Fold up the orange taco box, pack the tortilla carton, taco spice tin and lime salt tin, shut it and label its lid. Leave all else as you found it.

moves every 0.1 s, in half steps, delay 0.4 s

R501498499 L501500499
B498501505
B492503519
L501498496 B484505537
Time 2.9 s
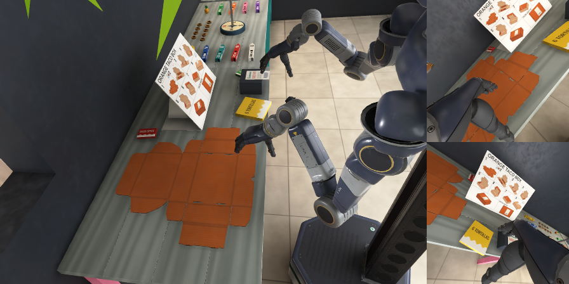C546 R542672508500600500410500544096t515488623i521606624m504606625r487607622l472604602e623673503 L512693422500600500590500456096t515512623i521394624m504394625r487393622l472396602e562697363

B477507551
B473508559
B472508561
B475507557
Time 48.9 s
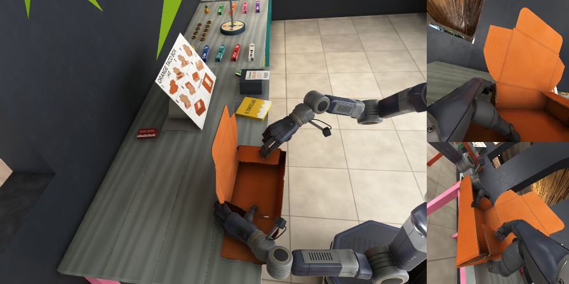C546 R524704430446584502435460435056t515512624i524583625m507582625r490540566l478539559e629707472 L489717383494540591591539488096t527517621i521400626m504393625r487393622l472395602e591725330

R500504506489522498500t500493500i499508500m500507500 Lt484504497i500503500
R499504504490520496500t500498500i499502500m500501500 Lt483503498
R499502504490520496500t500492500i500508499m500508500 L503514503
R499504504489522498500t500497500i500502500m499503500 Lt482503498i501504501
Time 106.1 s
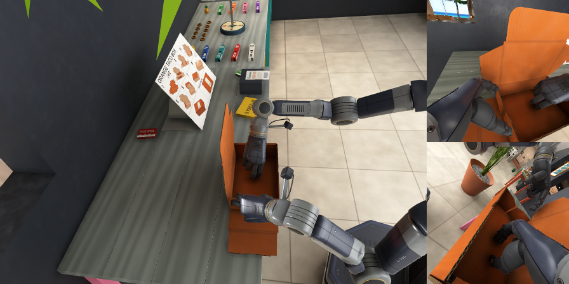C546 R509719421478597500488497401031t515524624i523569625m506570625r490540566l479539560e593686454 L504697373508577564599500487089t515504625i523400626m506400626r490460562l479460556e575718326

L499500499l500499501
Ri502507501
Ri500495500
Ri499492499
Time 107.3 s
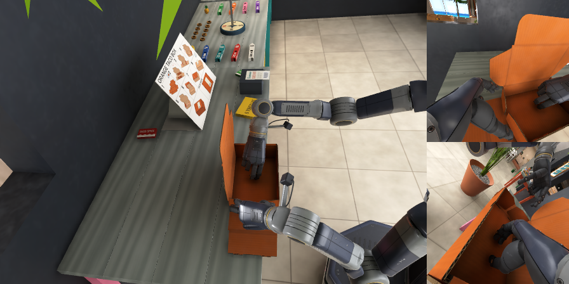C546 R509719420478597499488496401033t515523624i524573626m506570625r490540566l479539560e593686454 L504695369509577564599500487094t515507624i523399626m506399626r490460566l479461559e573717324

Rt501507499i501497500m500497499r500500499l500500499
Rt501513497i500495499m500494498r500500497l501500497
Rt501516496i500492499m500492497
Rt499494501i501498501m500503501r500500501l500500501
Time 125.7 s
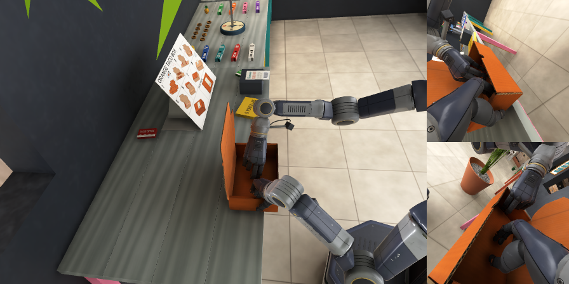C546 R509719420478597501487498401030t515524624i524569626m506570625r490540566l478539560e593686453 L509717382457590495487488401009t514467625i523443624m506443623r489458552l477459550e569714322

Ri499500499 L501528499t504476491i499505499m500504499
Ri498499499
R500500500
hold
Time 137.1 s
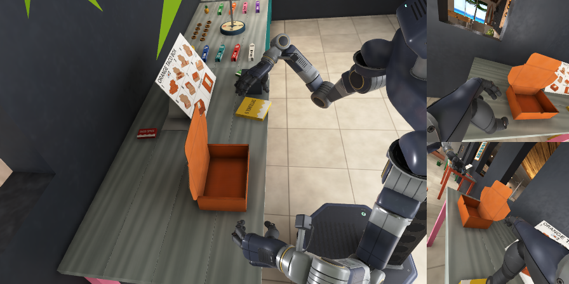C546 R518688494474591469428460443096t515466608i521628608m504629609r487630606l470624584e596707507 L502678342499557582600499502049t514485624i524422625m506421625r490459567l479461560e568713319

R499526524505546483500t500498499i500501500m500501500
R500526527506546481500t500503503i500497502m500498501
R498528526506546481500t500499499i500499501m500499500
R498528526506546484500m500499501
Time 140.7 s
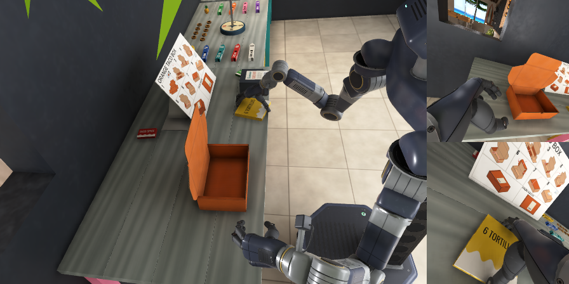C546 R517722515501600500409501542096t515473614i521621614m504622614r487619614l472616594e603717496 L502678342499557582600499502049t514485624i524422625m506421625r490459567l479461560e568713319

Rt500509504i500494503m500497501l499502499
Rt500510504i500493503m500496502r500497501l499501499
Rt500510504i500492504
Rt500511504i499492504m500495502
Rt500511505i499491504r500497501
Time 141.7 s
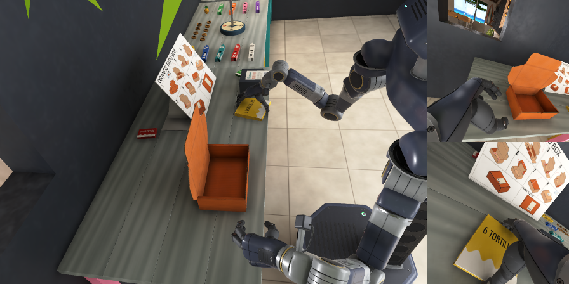C546 R517722515500600500409500542096t516477617i521619616m504618618r487618615l472610598e603717496 L502678342499557582600499502049t514485624i524422625m506421625r490459567l479461560e568713319

R501448479499488501500
R500444459500474500500
R500446435500462500500
R498452417500452500500e478478523
R498456408500446500500e474476522
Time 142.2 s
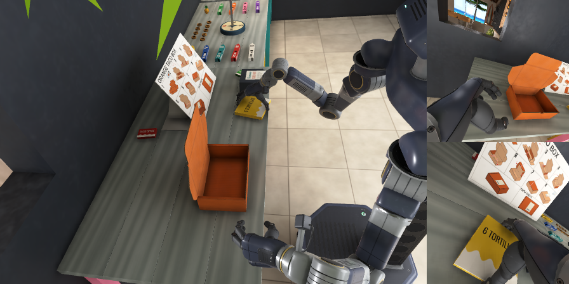C546 R517718514500600500409500542096t516478617i521618616m504618618r487618615l472610598e601715498 L502678342499557582600499502049t514485624i524422625m506421625r490459567l479461560e568713319

R497458407500446500500t499516505i499490504m500495501r501496502e467476518
R495462405499448501500e458476513
R493468401497450500500e452476507
R488474396499452499500t498516505r500495502e446474502
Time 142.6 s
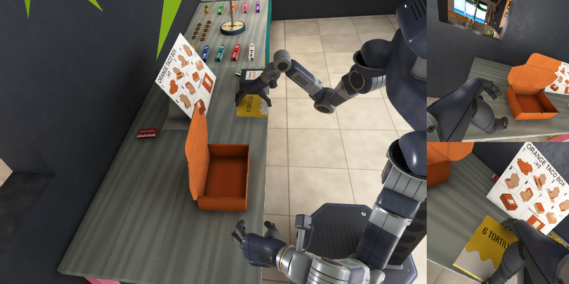C546 R517707501500600500401500515096t516477617i521618617m504617618r487617615l472610598e596710503 L502678342499557582600499502049t514485624i524422625m506421625r490459567l479461560e568713319

R485478393500454500500
R480482392499456501500
R475488392499456501500
R466494395499456501500
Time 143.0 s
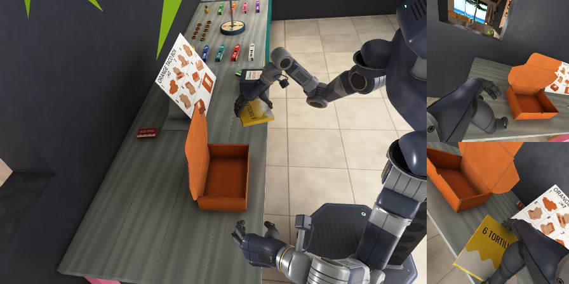C546 R516699479500600500403500475096t516478617i521618617m504618618r488617615l472610598e587705506 L502678342499557582600499502049t514485624i524422625m506421625r490459567l479461560e568714319

R459498400500454500500
R450502404500452500500
R441504410499450501500t497515505i500490504m501495502r501494503
R435508415499448501500e435456453
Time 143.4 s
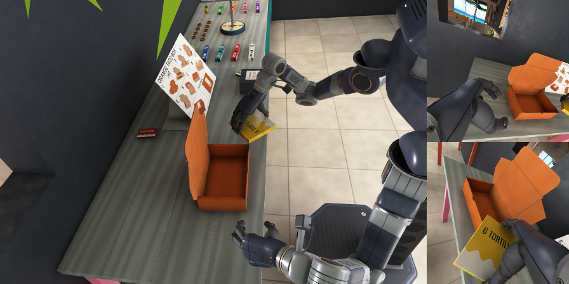C546 R511695455500600500418500442096t516478617i521618617m504618618r487617615l472610598e573699503 L502678342499557582600499502049t514485624i524422625m506421625r490459567l479461560e568713319

R430510419499448501500e434450444
R435508426499452501500r500492503e440450436
R447506437499458501500
R463504458499470501500
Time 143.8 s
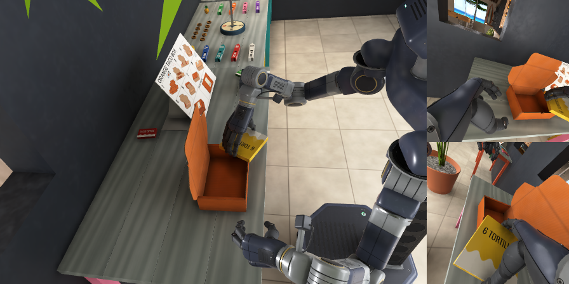C546 R500696433501600501445501416096t515478617i521618617m504618618r487617616l472610598e558692494 L502678342499557582600499502049t514485624i524422625m506421625r490459567l479461560e568713319

R478502477499484501500
R490500493499494501500
hold
Rt499515505m500495501
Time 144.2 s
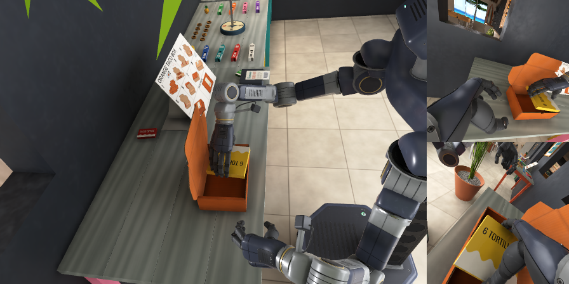C546 R486698416501600501480501402096t515478617i521618617m504618619r487617616l472610598e544680480 L502678342499557582600499502049t514485624i524422625m506421625r490459567l479461560e568714319

hold
R503498503499500501500
hold
R502512504
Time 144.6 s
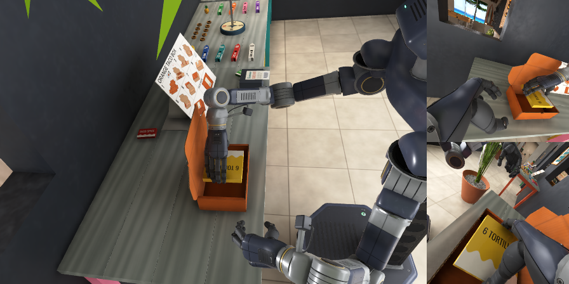C546 R483698413501600500488500401096t515478617i521618617m504618619r487617616l472610598e542677476 L502678342499557582600499502049t514485624i524422625m506421625r490459567l479461560e568714319

R497536506500502500500
R496556507
R499562504
R501558501
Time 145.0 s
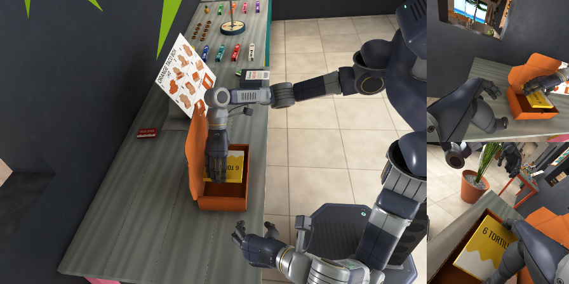C546 R483698413500600500487500401096t515478617i521618617m504617619r487617616l472610598e542678476 L502678342499557582600499502049t514485624i524422625m506421625r490459567l479461560e568714319

R504554501
R504544501
R503532503e506508503
R501518501t499507503i500495502m500498501r500496502
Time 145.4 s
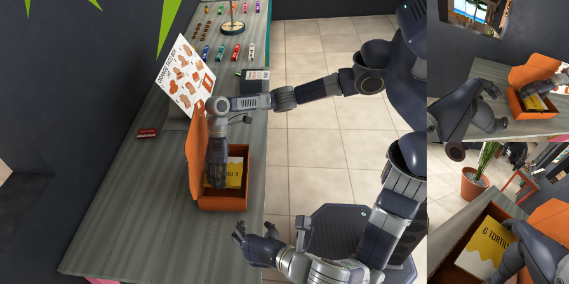C546 R482710414500600500487500401096t515478617i521618617m504617619r487617616l472610598e544684476 L502678342499557582600499502049t514485624i524422625m506421625r490459567l479461560e568714319

Rt499500500i500500501m500500501r500500501
Rt501499499i500501499m500502499r500502499l500502499
Rt500497498i500502498m500502497r500502498l500503498
Rt500496497i500503497m500503496r500502497l500504497
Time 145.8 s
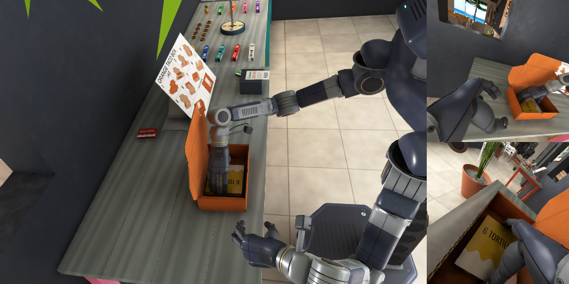C546 R482720414500600500487500401096t515478617i521618617m504617619r487617616l472610598e547688476 L502678342499557582600499502049t514485624i524422625m506421625r490459567l479461560e568713319

Rt498493495i500506494m500507494r500505495l500507494
Rt497493494i500505496m500505496r500507494l499507493
Rt499496496i500502498m500503498l499505495
Rt501499499l499504496
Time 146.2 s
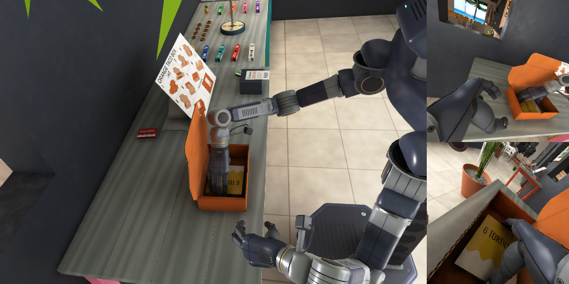C546 R482721414500600500487500401096t516475616i521621615m504620617r487619615l472612596e547688476 L502678342499557582600499502049t514485624i524422625m506421625r490459567l479461560e568713319

Ri500499501
Rl499503497
hold
hold
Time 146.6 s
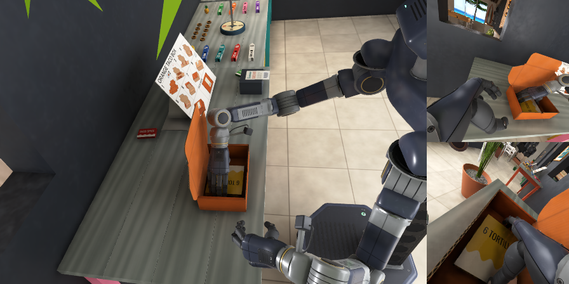C546 R482721414500600500487500401096t514467610i521626610m504625612r487626609l472618592e547688476 L502678342499557582600499502049t514485624i524422625m506421625r490459567l479461560e568713319

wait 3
R503498503
hold
hold
R501500501
R501492501
R501454501
R501414501
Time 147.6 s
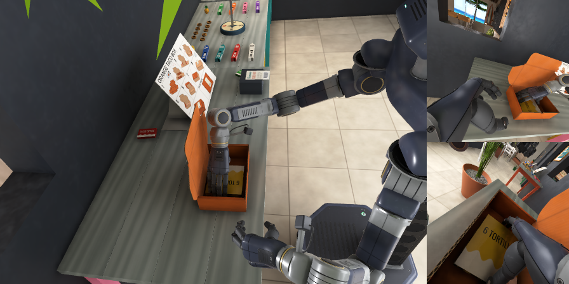C546 R482721414500600500487500401096t515468610i521625611m504626612r487627608l470621588e547688476 L502678342499557582600499502049t514485624i524422625m506421625r490459567l479461560e568713319

R504398501
R504404501
R503440500
R501480501
hold
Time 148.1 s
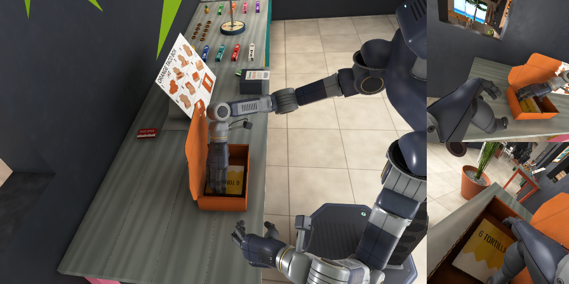C546 R482711414500600500486500401096t515468610i521625611m504626612r487627608l470621588e545684476 L502678342499557582600499502049t514485624i524422625m506421625r490459567l479461560e568713319

hold
hold
R503492500e499488504 L503490503e499492499
R503480500e499476504 L501478501e499480499
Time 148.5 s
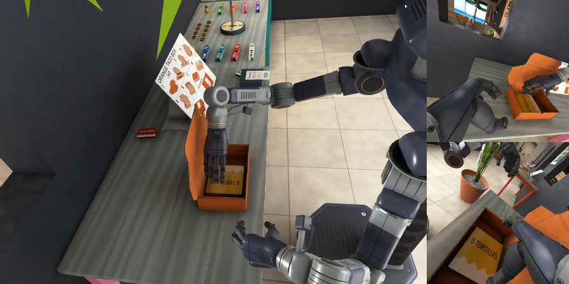C546 R482698414500600500487500401096t515468610i521625611m504626612r487627608l470621588e542678476 L502678342499557582600499502049t514485624i524422625m506421625r490459567l479461560e568713319

R503466503e500466500 L503466500e499466501
R503456503e499458499 L504454501e497458500
R503446503e497452497 L503446503e494452495
R501452501e497454497 L501452501e496456496
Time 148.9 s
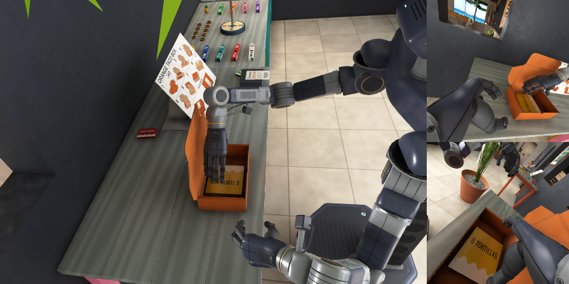C546 R482697414500600500487500401096t515468610i521625611m504626612r487627608l470621588e542677476 L502677342499557582600499502049t514485624i524422625m506421625r490459567l479461560e568713319

R503460500e499460499 L501458501e497460500
R503462500e499462499 L503460503e499462501
R503460503e499460499 L503460503e500460500
R503460503e499460499 L503460503e500460500
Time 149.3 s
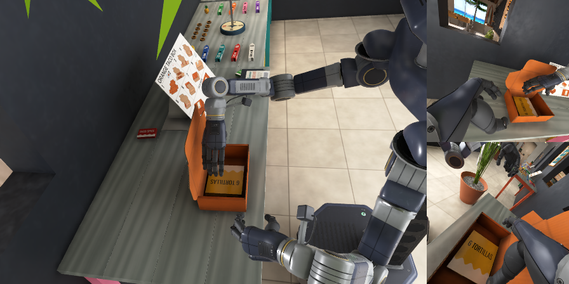C546 R482688414500600500487500401096t515468610i521625611m504626612r487627608l470621588e542668476 L502667342499557582600500502049t514485624i524422625m506421625r490459567l479461560e567704318

R503460503e500460497 L503462500e499462501
R501460501e500460497 L503460500e499462501
R503462500e500460497 L501460501e500460500
R504460501e499460499 L503460503e500460500
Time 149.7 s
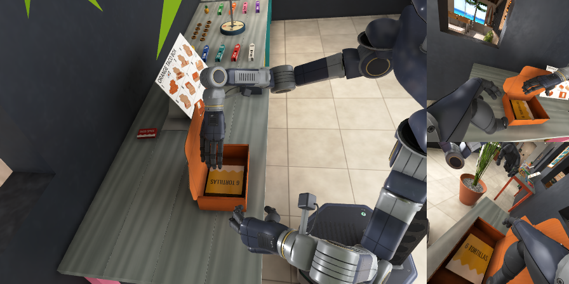C546 R482679414500600500487500401096t515468610i521625611m504626612r487627608l470621588e542659476 L502658342499557582600499502049t514485624i524422625m506421625r490459567l479461560e567695318

R503462503e500462500 L503464503e500462503
R503472503e501466499 L503472503e505468507
R501488501 L501486501e506482505
hold
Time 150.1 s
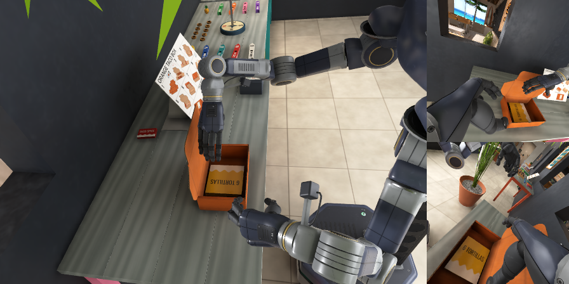C546 R482670414500600500487500401096t515468610i521625611m504626612r487627608l470621588e542650476 L502650342499557582600499502049t514485624i524422625m506421625r490459567l479461560e567686318

hold
hold
hold
hold
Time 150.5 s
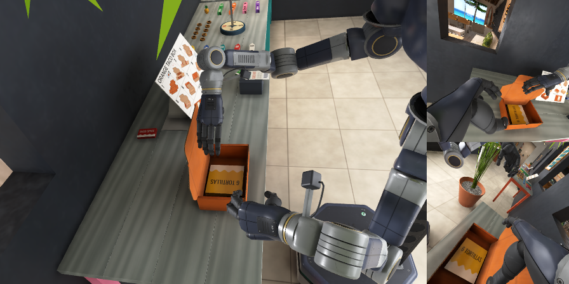C546 R482664414500600500487500401096t515468610i521625611m504626612r487627608l470621588e542643476 L502644342499557582600500502049t514485624i524422625m506421625r490459567l479461560e568680319

B501498504
B502494514
B504490526
B506485536
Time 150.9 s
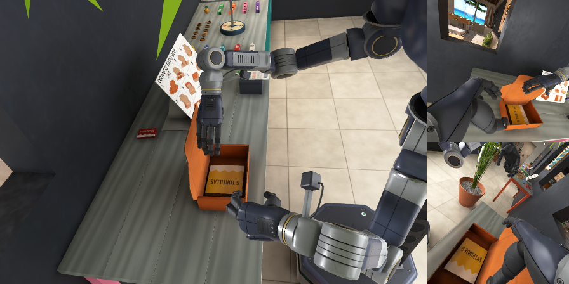C546 R482664414500600500487500401096t515468610i521625611m504626612r487627608l470621588e542644476 L502644342499557582600499502049t514485624i524422625m506421625r490459567l479461560e568680319

B508481546
B510478555
B511475562
B512472568
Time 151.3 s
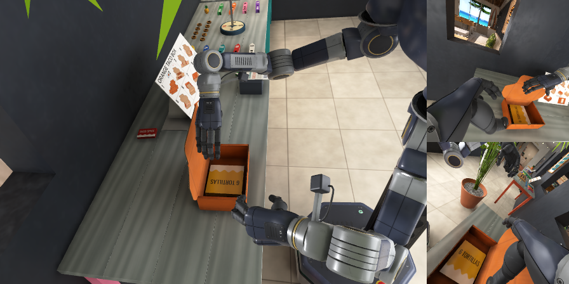C546 R480664409500600500492500400096t515468610i521625611m504626612r487627608l470621588e538644475 L505644338494557582600500507049t514485624i524422625m506421625r490459567l479461560e571680320

L503498503 B513471573
B514470575
B514469576
B514470575
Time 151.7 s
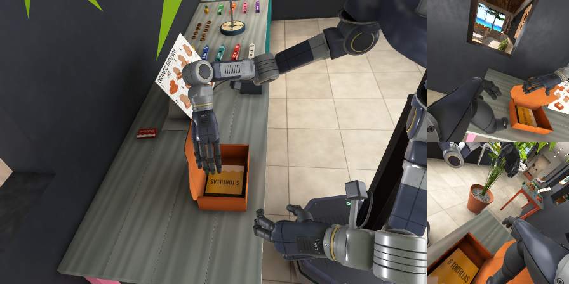C546 R478664395500600500510500401096t515468610i521625611m504626612r487627608l470621588e525644471 L514644329480557580597499525049t514485624i524422625m506421625r490459567l479461560e582680322

B513471572
R503498503 B512473568
B511475562
B510478554
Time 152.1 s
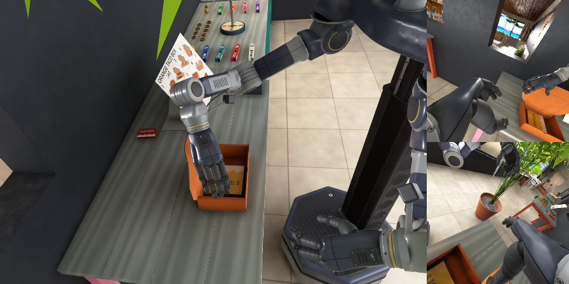C546 R479664375500600500533500406096t515468610i521625611m504626612r487627608l470621588e507643460 L530644321462557573588499547049t514485624i524422625m506421625r490459567l479461560e597680329

B508481546
B506486536
B504490525
B502494513
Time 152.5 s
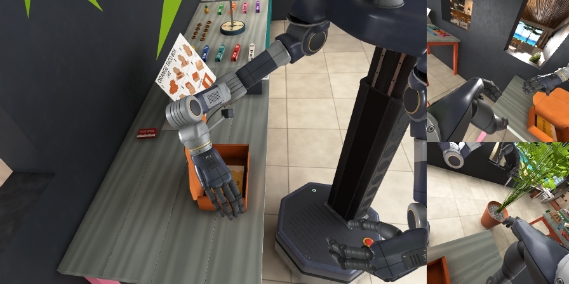C546 R484664359500600500552500414096t515468610i521625611m504626612r487627608l470621588e493643447 L544644316448557564577500564049t514485624i524422625m506421625r490459567l479461560e609680338

hold
hold
hold
hold
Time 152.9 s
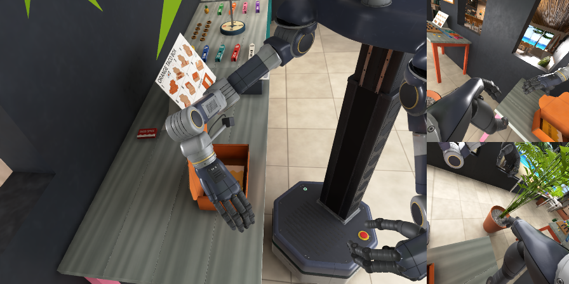C546 R487664352500600500560500420096t515468610i521625611m504626612r487627608l470621588e487644439 L552644314442557558570499571049t514485624i524422625m506421625r490459567l479461560e615680344

hold
hold
R472480510t500502501i500499501r500497502l501498502
R445462515t500506504i500496502m500498501r500494505l501496504
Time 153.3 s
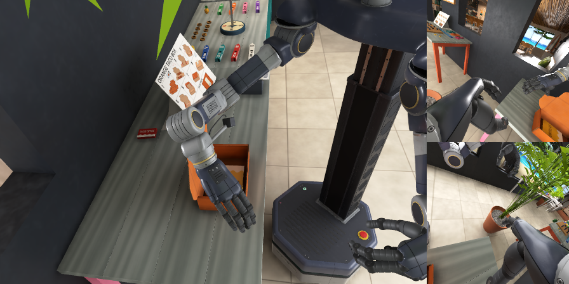C546 R487664352500600500560500420096t515468610i521625611m504626612r487627608l470621588e486644439 L552644314441557558570499571049t514485624i524422625m506421625r490459567l479461560e615680345

R436456517t500505504i500495504m500495504r500495504
R437456515i500495504r500496504l501496504
R438458516i500496503m500496504r500497502
R439462522501504501500t500501501i500495504m500495504r500495503l500496504
R439470533502510504500t500502501m500495504
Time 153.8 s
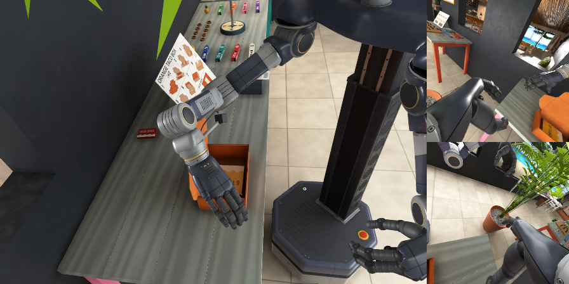C546 R481660353500600500560500420096t515470612i521624612m504625612r487624610l471619590e485640438 L552644314441557558570499571049t514485624i524422625m506421625r490459567l479461560e615680345

R439480548502518504500t500503502i500496503m500495503r500496503l500497503
R440492564503528506500t500504502
R442504577505534510500t500504502i500497501m500498501l500498501e474524575
R444514590506540511500t500504502l500499501
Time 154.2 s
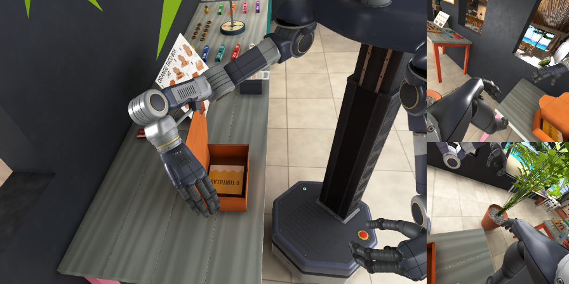C546 R467651356501600500559500419096t515474615i521618617m504619618r487619614l472615594e484629437 L552644314441557558570499571049t514485624i524422625m506421625r490459567l479461560e615680345

R447520598506546511500t500503501i500496502m500499501r500498501l500499501
R447522601506548511500t500499500i500499501m500498501l500499501
R447522601506548511500t500501500m500499500r500498501l500498502
R447522598506548511500t500508503i500497501m500497501e501526578
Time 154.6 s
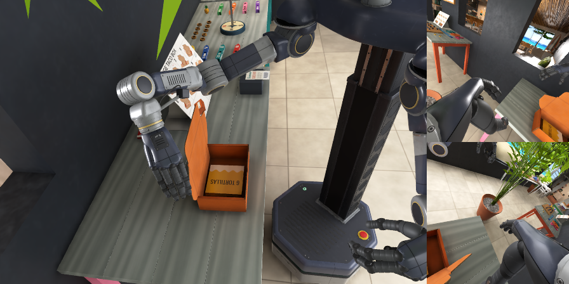C546 R453649369495600503542504409096t515478617i521614620m504615621r487615617l472611597e479630448 L552644314441557558570499571049t514485624i524422625m506421625r490459567l479461560e615680345

R447524598506548511500t500504502i500499500m500500501r500498501l500498501
R446524600506548511500t500504501i500497501m500499500
R446522600506546511500t500499501i500499501m500498502r500498501l500499501
R447524598506546511500t500500501i500501500m500499500
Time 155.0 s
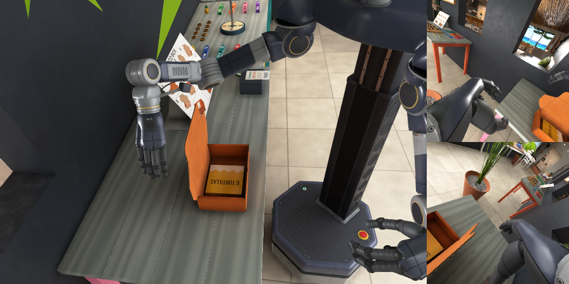C546 R440654391489599510506511401096t515480618i521611621m504613622r487613618l472610598e476639467 L552644315441557558570499571049t514485624i524422625m506421625r490459567l479461560e615680345

R448526597508548512500t500507502i500498501m500497501r500498501l500498501e515514549
R451532597508546512500t500502500i501500500m500499500e517514546
R455540595506546511500t500506501i500497501m500498501l500499501e521522539
R460552593506544511500t500497500i500499501m500499501r500499501
